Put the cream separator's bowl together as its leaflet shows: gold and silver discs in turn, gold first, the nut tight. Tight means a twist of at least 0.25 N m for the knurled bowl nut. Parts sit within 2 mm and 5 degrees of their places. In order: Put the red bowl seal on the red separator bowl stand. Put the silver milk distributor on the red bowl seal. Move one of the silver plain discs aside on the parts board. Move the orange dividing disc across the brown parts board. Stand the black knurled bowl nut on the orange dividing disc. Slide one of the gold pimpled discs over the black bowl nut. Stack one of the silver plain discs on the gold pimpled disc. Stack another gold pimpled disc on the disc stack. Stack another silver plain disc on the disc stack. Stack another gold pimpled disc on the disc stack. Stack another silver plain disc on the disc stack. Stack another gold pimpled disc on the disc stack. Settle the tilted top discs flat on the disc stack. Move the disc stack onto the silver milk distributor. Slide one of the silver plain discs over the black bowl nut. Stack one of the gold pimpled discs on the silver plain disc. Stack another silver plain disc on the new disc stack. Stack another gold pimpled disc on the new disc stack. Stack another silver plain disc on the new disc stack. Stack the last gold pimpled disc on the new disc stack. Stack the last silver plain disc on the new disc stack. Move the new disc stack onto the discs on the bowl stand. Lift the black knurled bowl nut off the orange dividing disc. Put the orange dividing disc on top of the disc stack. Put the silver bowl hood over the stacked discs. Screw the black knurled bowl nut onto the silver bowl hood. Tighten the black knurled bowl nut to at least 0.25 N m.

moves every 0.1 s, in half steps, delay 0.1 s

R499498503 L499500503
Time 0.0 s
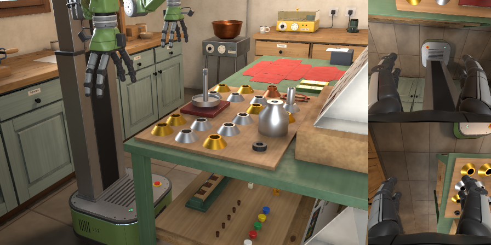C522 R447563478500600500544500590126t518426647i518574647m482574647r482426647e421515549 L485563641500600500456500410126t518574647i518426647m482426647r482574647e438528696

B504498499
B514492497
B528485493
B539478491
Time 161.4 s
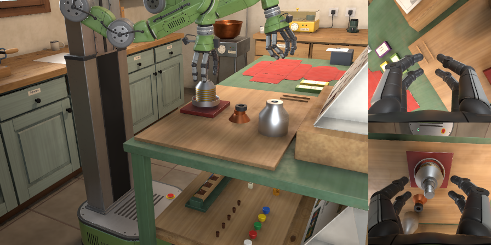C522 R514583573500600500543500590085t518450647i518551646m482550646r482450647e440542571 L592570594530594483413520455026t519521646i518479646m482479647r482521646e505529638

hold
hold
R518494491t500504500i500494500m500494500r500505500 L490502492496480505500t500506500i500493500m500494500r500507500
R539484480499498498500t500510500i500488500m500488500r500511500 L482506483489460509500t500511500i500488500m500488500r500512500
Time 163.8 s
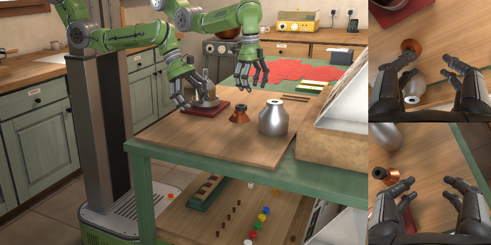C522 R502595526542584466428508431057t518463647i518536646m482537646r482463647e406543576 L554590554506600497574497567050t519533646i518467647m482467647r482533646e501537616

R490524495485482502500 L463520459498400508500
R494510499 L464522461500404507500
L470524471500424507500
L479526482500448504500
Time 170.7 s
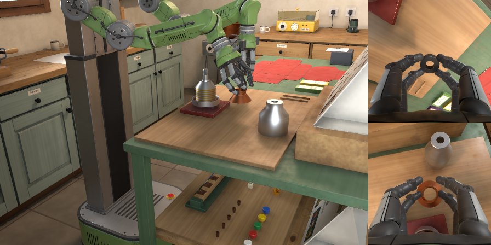C522 R545584543545582464437501422025t518479646i518520646m482525648r482475648e440543570 L558589610500600500497500600025t518521646i518480646m482481646r482519646e492546644

R450406548501484502500m500491498r500509498
R426442570501476502500m500491497r500510497
R412474583501472502500m500490497r500511497
R408494588499470503500m500489496
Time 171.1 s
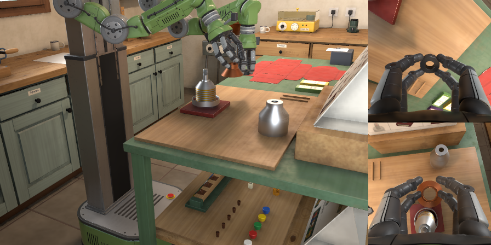C522 R536565552548582469446500416026t518479646i518521646m482525648r482475648e433538571 L558589610500600500497500600025t518521646i518480646m482481646r482519646e492546644

R414500584500470500500r500512497e409494493 Le502502499
R431500567500476500500m500488496r500513496
R451502547500482500500
R475500525m500487496r500514496
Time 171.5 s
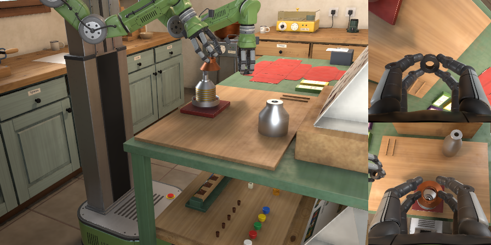C522 R520564569554582479464500407026t518479646i518521646m482524647r482475648e415538570 L558588610500600500497500600025t518521646i518480646m482481646r482519646e492546644

Rr500515496
Rm500486495
Rm500485495r500516495
Rr500517495
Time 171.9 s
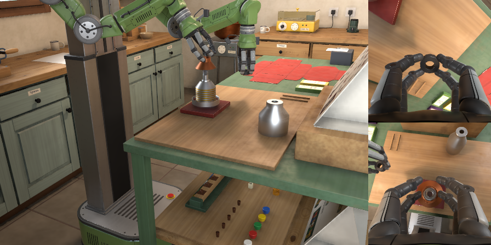C522 R517564572554582481467500405026t518479646i518521646m482524647r482475647e412538569 L558589610500600500497500600025t518521646i518480646m482481646r482519646e492546644

Rm500484495
Rr500518494
Rm500483495r500519494
hold
Rm500482494r500520493
R498502501
R498518501m500481494r500521493
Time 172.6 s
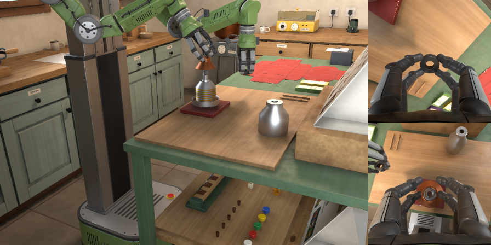C522 R517564572554582481467500406026t518479646i518521646m482524647r482476647e412538569 L558589610500600500497500600025t518521646i518480646m482481646r482519646e492546644

R497536502r500521493
R496540500m500480494r500522492
R497536499
R500540500m500479493r500523492 Li500506498m500504498
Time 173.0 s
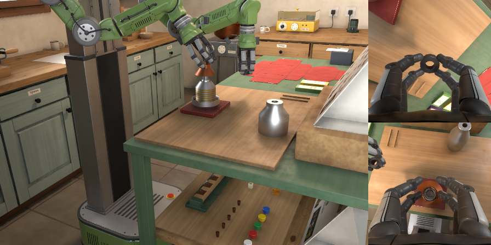C522 R517571572554582481467500406026t518479646i518521646m482524647r482476647e410540569 L558589610500600500497500600025t518521646i518480646m482481646r482519646e492546644

R498548501m500478493r500523492
R497544502
R496532500m500477492r500524491
R498516501m500476492
